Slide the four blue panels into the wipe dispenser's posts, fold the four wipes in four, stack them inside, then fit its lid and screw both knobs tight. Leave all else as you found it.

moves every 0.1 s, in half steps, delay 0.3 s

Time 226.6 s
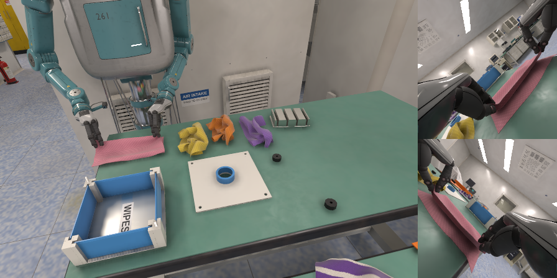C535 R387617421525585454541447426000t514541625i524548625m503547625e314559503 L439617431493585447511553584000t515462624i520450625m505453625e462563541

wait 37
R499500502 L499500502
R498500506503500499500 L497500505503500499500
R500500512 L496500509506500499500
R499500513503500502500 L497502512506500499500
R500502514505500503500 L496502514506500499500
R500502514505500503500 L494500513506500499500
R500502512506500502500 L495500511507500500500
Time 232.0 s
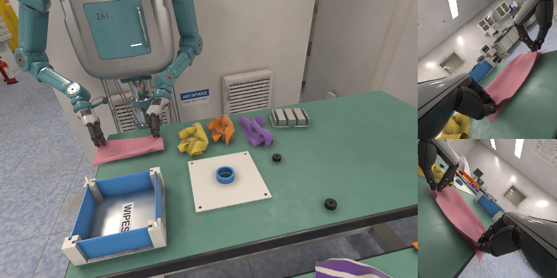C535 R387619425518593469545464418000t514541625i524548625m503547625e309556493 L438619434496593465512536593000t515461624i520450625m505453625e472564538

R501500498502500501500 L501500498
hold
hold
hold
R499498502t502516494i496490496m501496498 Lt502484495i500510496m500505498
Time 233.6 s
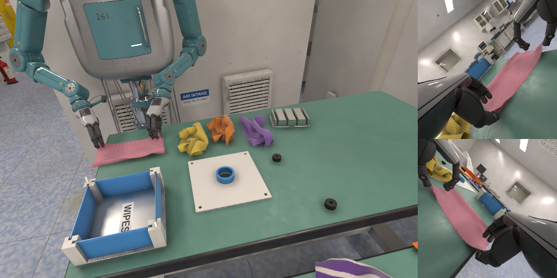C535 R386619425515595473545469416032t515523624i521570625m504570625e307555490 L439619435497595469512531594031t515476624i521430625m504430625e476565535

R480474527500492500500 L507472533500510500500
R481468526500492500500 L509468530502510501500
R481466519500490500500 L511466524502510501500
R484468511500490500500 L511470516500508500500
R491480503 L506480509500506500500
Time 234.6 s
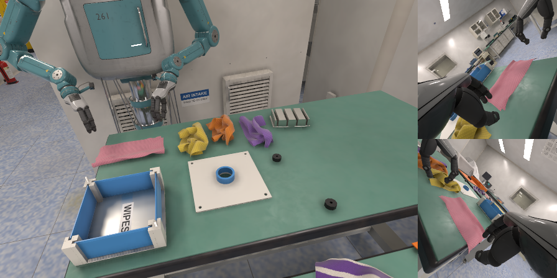C535 R378608435518595474554469422032t515523624i521570625m504570626e293544492 L442608447492595470522531593032t515477624i521430625m504430625e491558544

R500498500
Re494498491 L500498500
R500498500e492504487 Le506512499
Re489512491 Le508520498
Re489516491 Le508528498
Re486518489 Le509532497
Re487520487 Le509534497
Re487522487 Le508536495
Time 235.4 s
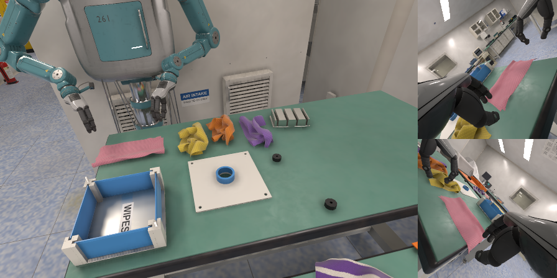C535 R378608434518595474554469422032t515523624i521570625m504570626e292545490 L442608447492595470522531593032t515477624i521430625m504430625e492560544

Re489522488 Le505536496
Re490520489 Le505532496
R500500500e491516492 L501500498e503526495
R500502500e494512494 L500502500e502520497
Re498508496 L500502500e501512498
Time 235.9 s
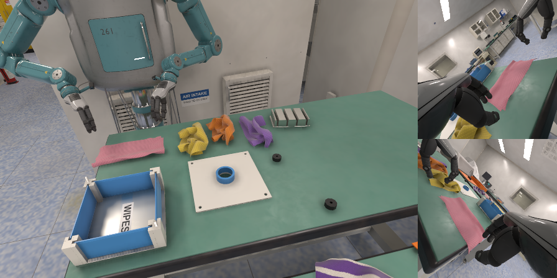C535 R378608435518595474554469422032t515523624i521570625m504570626e289550487 L442608447492595470522531593032t515477624i521430625m504430625e494569543

Le500504500
hold
hold
hold
R499500497501496498500t500496500i500504500m500504500 L501500498
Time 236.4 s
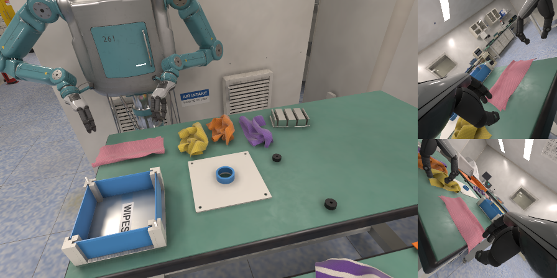C535 R378608434518595474554469422032t515523624i521570625m504570626e288553486 L442608447492595470522531593032t515477624i521430625m504430625e495574542

R499500494499492497500t500491500i500510500m500510500 L504498498501502498500
R500502488498486496500t500489500i500511500m500511500 L509494497502506497500
R500502486496480495500 L513490494504508498500
R499502480496474495500 L517488492504508498500
R498502477496472495500 L518488490504510498500
R499502476495470492500 L518488490506510499500
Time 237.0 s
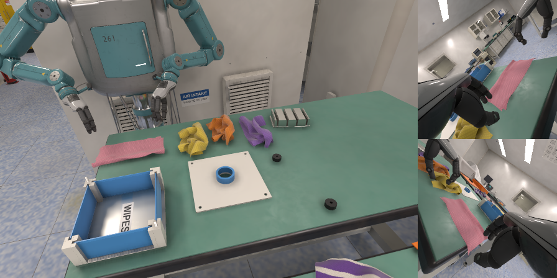C535 R378608433521595475558467425047t515516625i521578626m504578626e286551484 L443607446493595471524530592032t515477624i521430625m504430625e497574541

R499502476495470492500 L518488490506510499500
R499502476495470492500 L518488490505512496500
R499502476495470492500 L520488491505512496500
R497502475494468494500 L520488491506510499500
R499502476495468492500 L518488490506510499500
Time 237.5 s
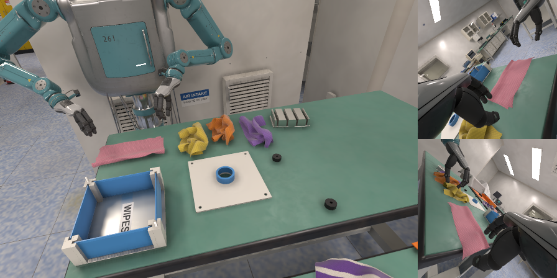C535 R379608428532592478573461444054t515512624i521581625m504582626e284545476 L448604444492597476532526591032t515477624i521430625m504430625e507571533

R499504476495470492500 L518486490504510498500
R502508478497470493500 L517488492504510498500
R505510477498470492500 L517488492506510499500
R507512478498470492500 L517490492506510499500
R509516479500470493500 L517490492504510498500
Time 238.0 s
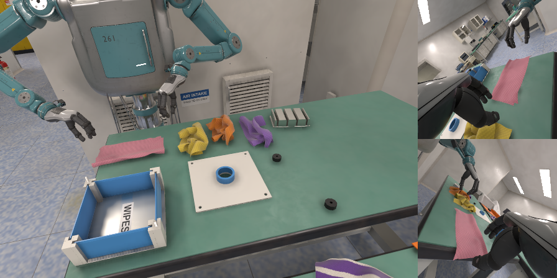C535 R379609421544588484583453468054t515512624i521581625m504582626e285540465 L453601442493598481542521588032t515477624i521430625m504430625e516566526

R509516479500470493500 L515490491504510498500
R509516479500470493500 L515490491504508498500
R509518479499472490500 L516490494504508498500
R506522483500476486500 L516488494505510496500
R506526487501482484500 L517486492507510497500
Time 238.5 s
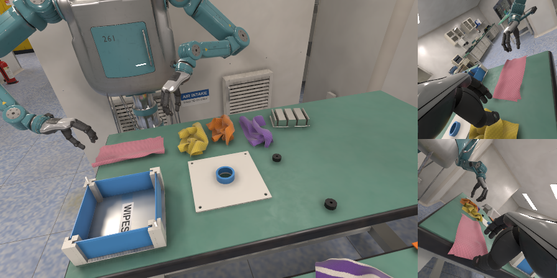C535 R381612416553585496584447492054t515512624i521581625m504582626e292543454 L457598440493599485550516585032t515477624i521430625m504430625e524560519

R503530492501488479500 L518488490506510499500
R502534497502494478500 L517488492504510498500
R503536499501498479500 L514490493504508498500
R504534500502500482500 L510492495503506499500
R506528502501500487500 L508494495502504501500
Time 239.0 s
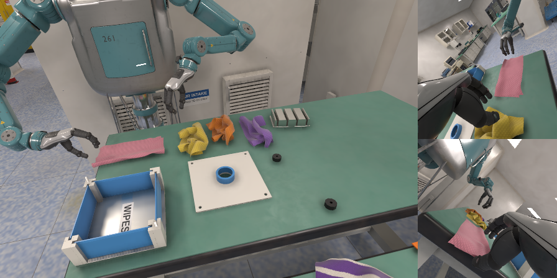C535 R383618412564576508576436508054t515512624i521582625m504582626e304552448 L462595438494599490558511581032t515477624i521430625m504430625e529554514

R508520503502500489500 L507498497501504498500
R506514502500502493500 L504498498
R504510500
R502506501500500500500
hold
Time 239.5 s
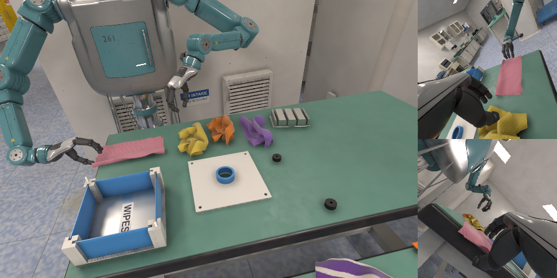C535 R385625413575565510565424508054t515512624i521582625m504582626e316562448 L465593437495600493562509578032t515477624i521430625m504430625e531551512

R500500500
hold
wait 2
R503500499
R506498502
R512496503
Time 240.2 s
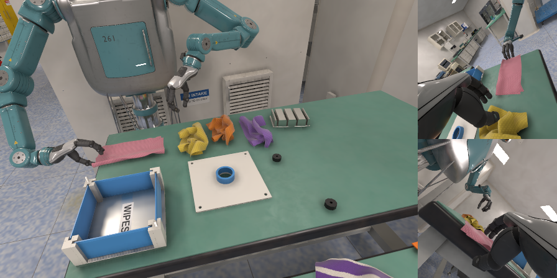C535 R385626413576564510564423508054t515512624i521582625m504582626e318563448 L465593437495600493563508577032t515477624i521430625m504430625e531551511

R515496503
R518494502
R517492504
R512488503
R508486503
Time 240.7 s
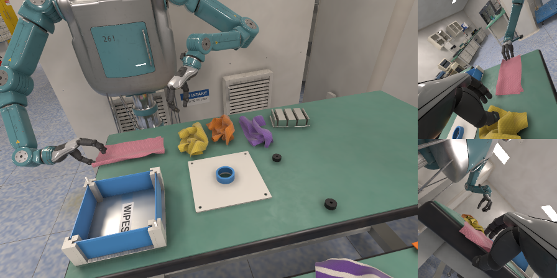C535 R388626413576564510564423508054t515512624i521582625m504582626e318563448 L465593437495600493563508577032t515477624i521430625m504430625e531551511

R506482502
R504480500
R503480499
R501482498
R502486501499500497500
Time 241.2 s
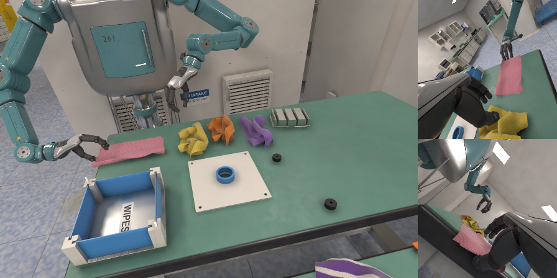C535 R391622414576565510564424508054t515512624i521582625m504582626e315562448 L465593437495600493563508577032t515477624i521430625m504430625e531551511

R500492500
R500496500
hold
hold
hold
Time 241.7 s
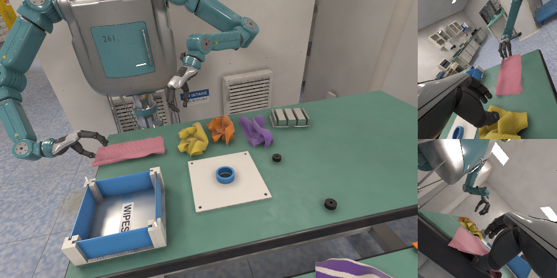C535 R391618414576564509563423508054t515512624i521582625m504582626e312560448 L465593437495600493563508577032t515477624i521430625m504430625e531551511

R500502500t500506500i500495500m500495500
R499504502501502503500
R497504501t500506500i500495500m500495500
R497504501t500504500i500495500m500494500
R498502499t500504500i500495500m500494500
R498502499t500504500i500495500m500494500
R497502501t500504500i500495500m500494500
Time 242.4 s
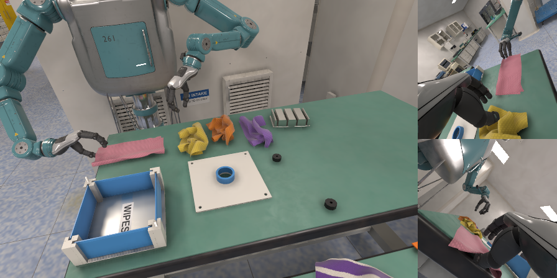C535 R391619414576565509564424507045t515517625i521577626m504577626e312560449 L465593437495600493563508577032t515477624i521430625m504430625e531551511

R497504501t500505500i500495500m500494500
R497504501t500499500i500494500m500494500
R498502499t500498500i500494500m500494500
R498502499i500494500m500494500
R497502501i500494500m500494500
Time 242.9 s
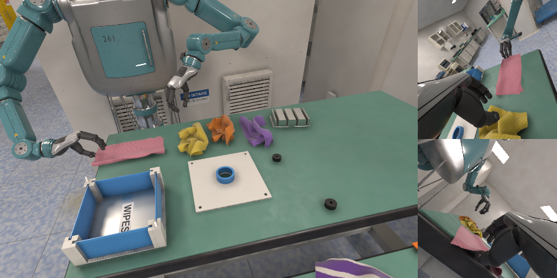C535 R390619414576565509564424507031t515522625i521569626m504568626e312560449 L465593437495600493563508577032t515477624i521430625m504430625e531551511

R497502501i500494500m500494500
R496504500i500494500m500494500
Ri500494500m500494500
R498504499i500494500m500494500
R497504501i500494500m500494500
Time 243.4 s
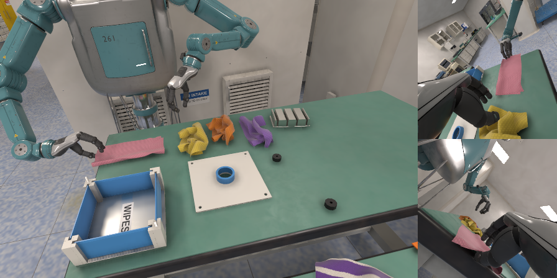C535 R389620414576565509564424507024t515521625i521560626m504559626e312560449 L465593437495600493563508577032t515477624i521430625m504430625e531551511

R496502500i500493499m500494499
R496502500i500493498m500495499
Rt500510499i499495498m500498499
R500502500t500507500i500498499m500498500
Rt500509500
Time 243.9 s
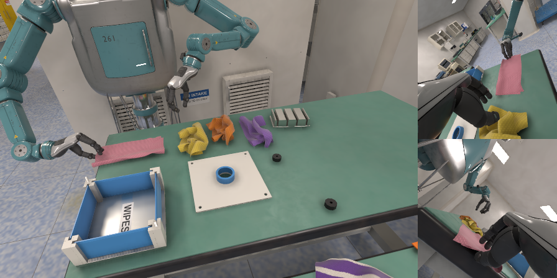C535 R389621414576565509564424507015t515521625i522552626m504550626e313561449 L465593437495600493563508577032t515477624i521430625m504430625e531551511

Rt500507500
Rt500507500
Rt500507500
Rt500507500
Rt500504500i499502501
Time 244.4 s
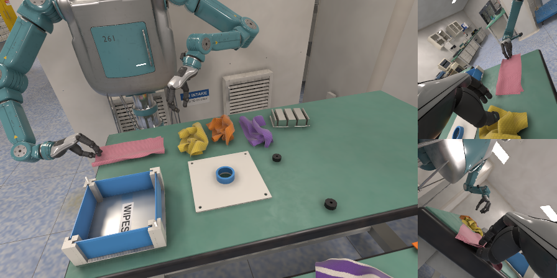C535 R388621414576565509564424507001t515530625i521547624m504546625e313561449 L465593437495600493563508577032t515477624i521430625m504430625e531551511

Rt501510497i499497499m500498499
Rt501510497
Ri500495498
hold
hold
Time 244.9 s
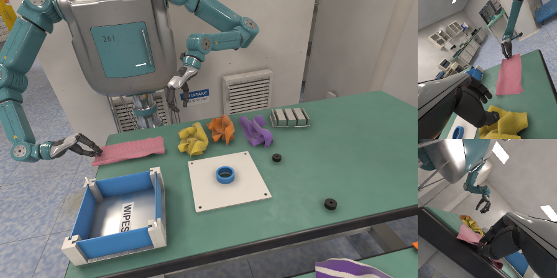C535 R388621414576565509564424507000t515535625i521549625m504546625e313561449 L465593437495600493563508577032t515477624i521430625m504430625e531551511

Rt501510497i499495498
Rt501511497i499494498m501497499
R500496500t501512496m501497498
R500494500t501513496i499493497
R498492499t501514496i498492497m500496498
R498494499t501515495i498491496
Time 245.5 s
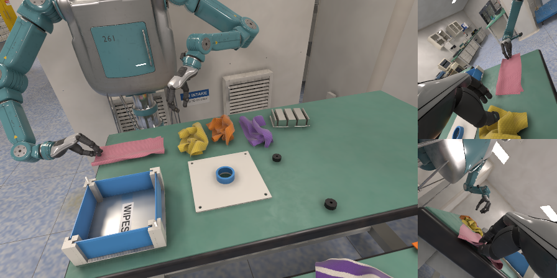C535 R388621414576565509564424507000t515536625i522549625m504546626e313561449 L465593437495600493563508577032t515477624i521430625m504430625e531551511

R500496500t501516495i498490496
Rt502517494i499489496m500495497
Rt502518493i499489495
Rt502519493i498488495
Rt502520493m501495497
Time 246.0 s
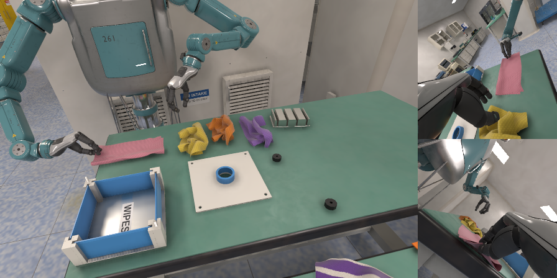C535 R388620414576565509564424507000t515537625i521549625m504546625e312560449 L465593437495600493563508577032t515477624i521430625m504430625e531551511

hold
Ri499487495
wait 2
R504494500501500503500
R508486503498500506500
R512476503498498511500
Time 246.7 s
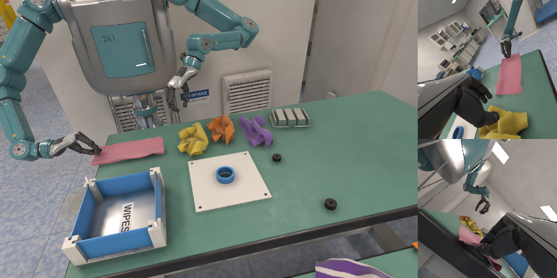C535 R388620414576565509564424507000t514538625i518549625m504546625e312560449 L465593437495600493563508577032t515477624i521430625m504430625e531551511

R518466502499498516500
R524456504498500522500
R527448506496500524500
R527444506496500524500
R526444505496500524500
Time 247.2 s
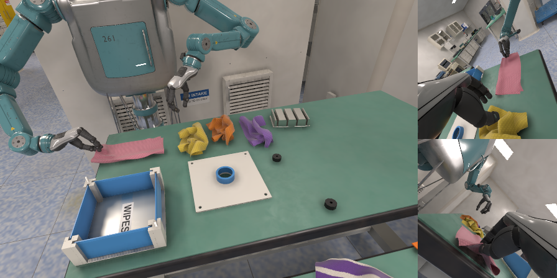C535 R391615414570570509570429508000t514538625i518550625m504546625e307556448 L465593437495600493563508577032t515477624i521430625m504430625e531551511

R524444506498500525500
R524444506498498525500
R526444505496498524500
R524444504496500524500
R524444504499500523500
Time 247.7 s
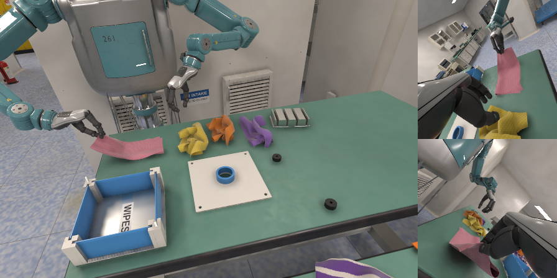C535 R397602416553585506584447510000t514538624i518550625m503546625e300541442 L465593437495600493563508577032t515477624i521430625m504430625e531551511

R521444504499500523500
R518444502498500522500t503519493
R513442501498500522500
R506442502498500522500
R500442500499500521500
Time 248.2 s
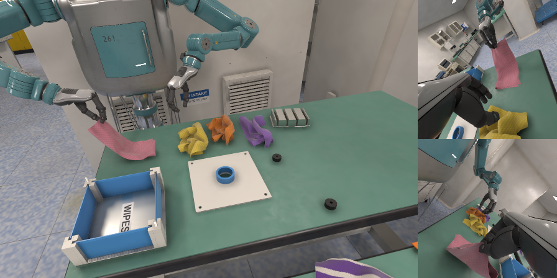C535 R403587417533594504594467512000t514538624i518550625m503546625e304520431 L465593437495600493563508577032t515477624i521430625m504430625e531551511

R497444498498500518500
R492446497498500518500
R488454497498500518500e513434509
R485464497499500513500
R479476496499500509500
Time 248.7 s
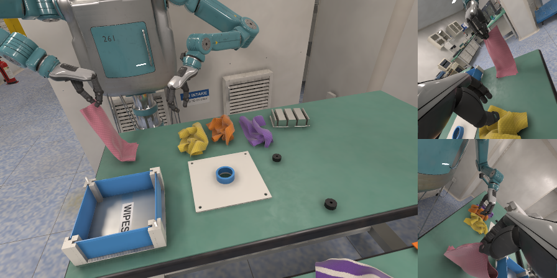C535 R403572417515599502598485512000t514538624i518550625m503546625e311497427 L465593437495600493563508577032t515477624i521430625m504430625e531551511

R473484494500500507500
R468492494 L500500500
R468496494500500504500
R468498494500500504500
R468498494
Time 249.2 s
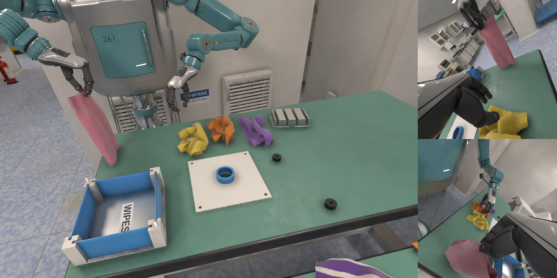C535 R398564416504600500599496512000t514539624i518550625m503547625e311487430 L465593437495600493563508577032t515477624i521430625m504430625e531551511

R470498495501500503500
R474498495e478514512
R482498495501500503500e483516508
R488500497e487512506
R494500498499500502500
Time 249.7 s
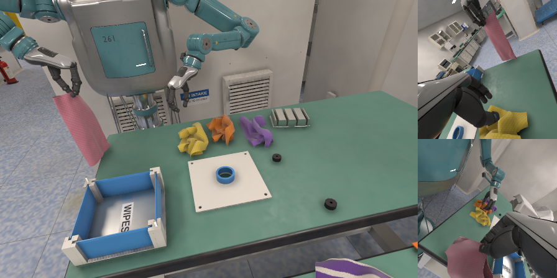C535 R390563414502600500599498512000t514539624i518550625m503547625e305488434 L465593437495600493563508577032t515477624i521430625m504430625e531551512

hold
hold
hold
hold
hold
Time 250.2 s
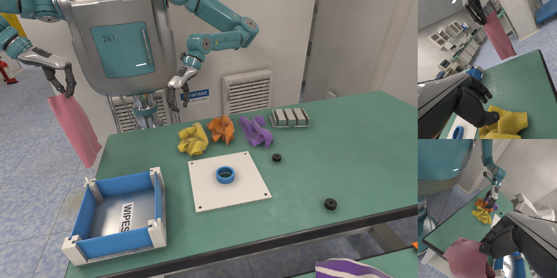C535 R387563414500600500599500512000t514539624i518550625m503547625e302490435 L465593437495600493563508577032t515477624i521430625m504430625e531551512

hold
hold
hold
hold
hold
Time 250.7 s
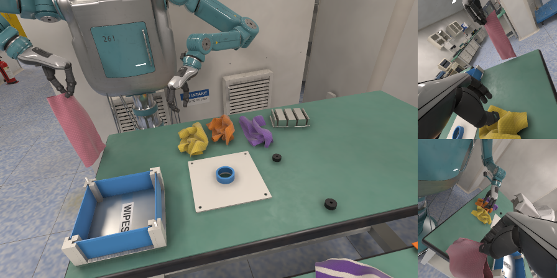C535 R387563414500600500599500512000t514539624i518550625m503547625e302490435 L465593437495600493563508577032t515477624i521430625m504430625e531551512

hold
hold
hold
hold
hold
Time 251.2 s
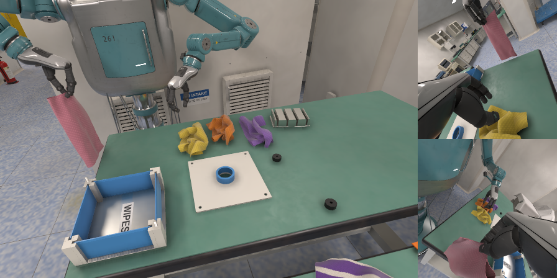C535 R387563413500600500599500512000t514539624i518550625m503547625e302490435 L465593437495600493563508577032t515477624i521430625m504430625e531551512

hold
hold
hold
hold
hold
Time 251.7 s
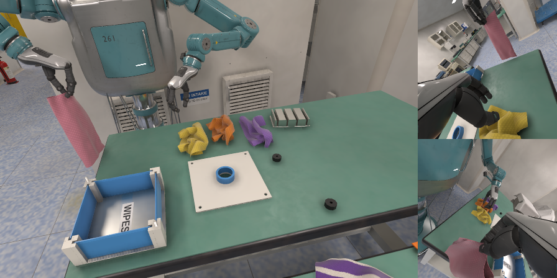C535 R387563413500600500599500512000t514539624i518550625m503547625e302490435 L465593437495600493563508577032t515477624i521430625m504430625e531551512

R494502498
R488506497500498500500
R482512495500496500500
R481518497500496500500
R487528499500496500500e494528498
R496534500e496530495
R507534500e508520488
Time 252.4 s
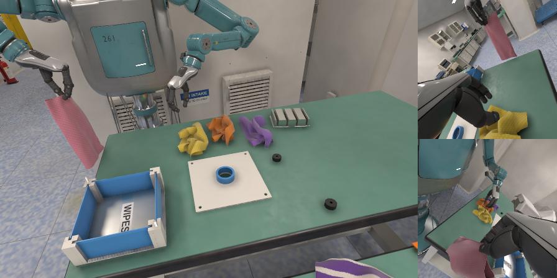C535 R384565413500600500599500514000t514539624i518550625m503547625e300492436 L465593437495600493563508577032t515477624i521430625m504430625e531551512

R516528501e515514484
R526520505e522504481
R530512505
R533508507
R533506507
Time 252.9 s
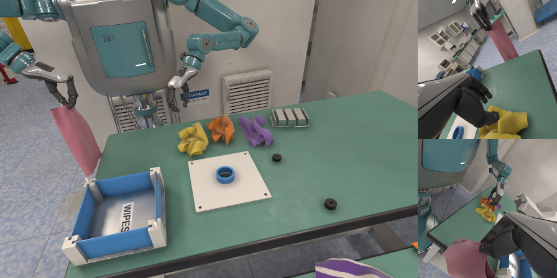C535 R385573413500600500599500515000t514539624i518550625m503547625e301498434 L465593437495600493563508578032t515477624i521430625m504430625e531551512

R533508507
R533510507
R532510506
R532512506
R532512506
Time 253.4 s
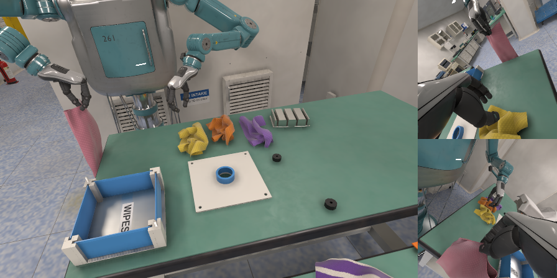C535 R394575415500600500599500515000t514539624i518550625m503547625e308497429 L465593437495600493563508578032t515477624i521430625m504430625e531551512

R532514506
R530518505500500496500
R530522505500500493500
R527524506500500493500
R526526505501500491500
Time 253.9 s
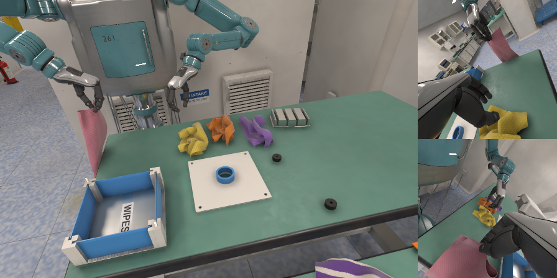C535 R402578416500600500599500515000t514539624i518550625m503547625e316496424 L465593437495600493563508577032t515477624i521430625m504430625e531551512

R526526505502500489500
R526528505501500491500
R524528506501500491500
R524524506501500491500
R519518503
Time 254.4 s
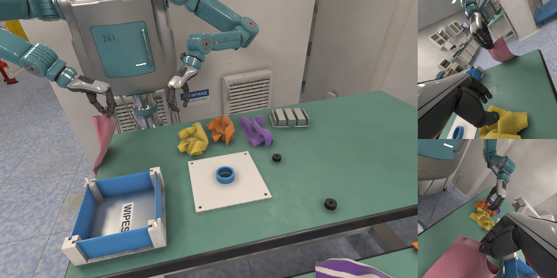C535 R410585418508600501598492515000t514539624i518550625m503547625e321502421 L465593437495600493563508577032t515477624i521430625m504430625e531551512

R512512500500500496500
R504506500
hold
hold
hold
